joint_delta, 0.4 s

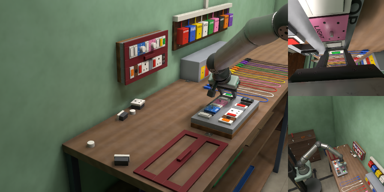R joints -15 51 -39 89 -18 41 -86, 610 -248 57, 0 -66 -75, 100 -1 0, 44. Torso joints 432. Base. Camera 199 909 546, 55 -74 -39, -81 -59 -1

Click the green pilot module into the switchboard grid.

R503498504498503505494515 B500500500
